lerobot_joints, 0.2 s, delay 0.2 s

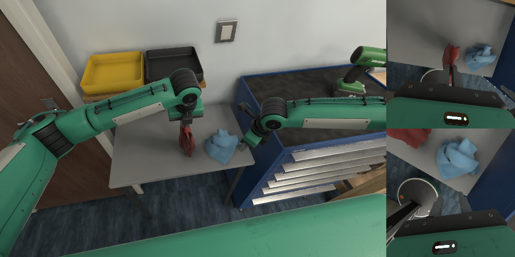R joints 83 66 -107 125 68 -63 25, 464 -279 946, 15 12 -98, 64 -77 0, 38. L joints 69 10 -77 99 58 -100 82, 548 -61 1022, 21 0 -98, 1 -100 0, 7. Torso joints 734. Base. Camera 130 -16 1519, 61 -11 -78, -18 -98 0
{"right_j1.pos": 83.1, "right_j2.pos": 65.7, "right_j3.pos": -107.1, "right_j4.pos": 125.5, "right_j5.pos": 68.2, "right_j6.pos": -62.6, "right_j7.pos": 24.6, "right_grip.pos": 35, "left_j1.pos": 69.4, "left_j2.pos": 10.1, "left_j3.pos": -77.0, "left_j4.pos": 98.6, "left_j5.pos": 58.4, "left_j6.pos": -100.1, "left_j7.pos": 82.3, "left_grip.pos": 6, "t1.pos": 734.4, "forward.pos": 0.0, "left.pos": 0.0, "turn_left.pos": 0.0}

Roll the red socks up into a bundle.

{"right_j1.pos": 83.1, "right_j2.pos": 65.7, "right_j3.pos": -107.1, "right_j4.pos": 125.5, "right_j5.pos": 68.2, "right_j6.pos": -62.5, "right_j7.pos": 24.6, "right_grip.pos": 35, "left_j1.pos": 69.6, "left_j2.pos": 10.0, "left_j3.pos": -76.8, "left_j4.pos": 98.5, "left_j5.pos": 58.6, "left_j6.pos": -100.2, "left_j7.pos": 82.0, "left_grip.pos": 5, "t1.pos": 734.4, "forward.pos": 0.1, "left.pos": -0.1, "turn_left.pos": 0.0}
